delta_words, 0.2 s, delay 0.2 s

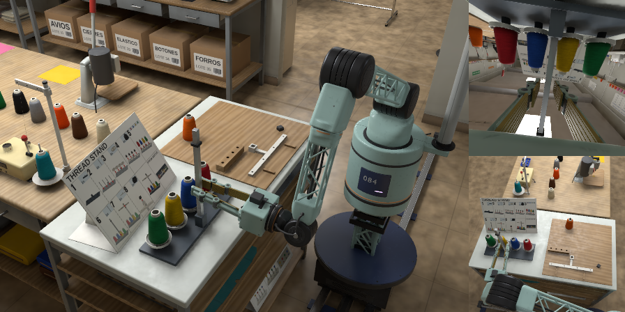R -105 979 1193, -88 -9 46, -46 0 -89, 38. Camera 1155, 0 58 81, 100 0 0

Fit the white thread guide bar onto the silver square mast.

R right 9 up 6 near 4
